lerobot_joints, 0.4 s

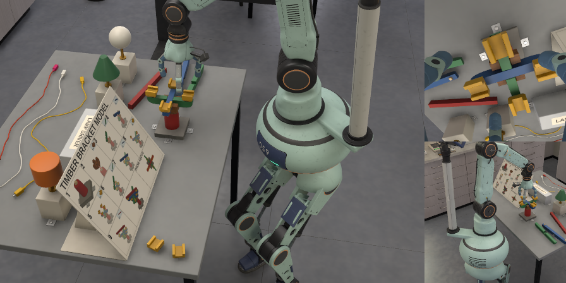R joints 44 -3 125 8 50 -44, 240 -235 202, 1 -2 -100, 100 -9 1, 108, tips 0 -62 147, 54 31 146, -54 31 147. Torso joints 249. Base. Camera 955 967 1225, -42 -60 -68, -82 58 -1
{"j1.pos": 44.2, "j2.pos": -2.8, "j3.pos": 125.5, "j4.pos": 7.9, "j5.pos": 49.9, "j6.pos": -43.7, "grip.pos": 76, "thumb_x.pos": 0.0, "thumb_y.pos": -61.9, "thumb_z.pos": 146.5, "index_x.pos": 53.8, "index_y.pos": 31.0, "index_z.pos": 146.4, "middle_x.pos": -53.7, "middle_y.pos": 31.0, "middle_z.pos": 146.6, "t1.pos": 249.1, "forward.pos": 0.0, "left.pos": 0.0, "turn_left.pos": 0.0}

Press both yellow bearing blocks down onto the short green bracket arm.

{"j1.pos": 45.9, "j2.pos": 1.1, "j3.pos": 123.0, "j4.pos": 8.6, "j5.pos": 49.3, "j6.pos": -73.6, "grip.pos": 76, "thumb_x.pos": 0.0, "thumb_y.pos": -62.1, "thumb_z.pos": 146.5, "index_x.pos": 54.1, "index_y.pos": 31.3, "index_z.pos": 146.3, "middle_x.pos": -53.4, "middle_y.pos": 31.1, "middle_z.pos": 147.0, "t1.pos": 249.1, "forward.pos": 0.0, "left.pos": 0.1, "turn_left.pos": 0.0}
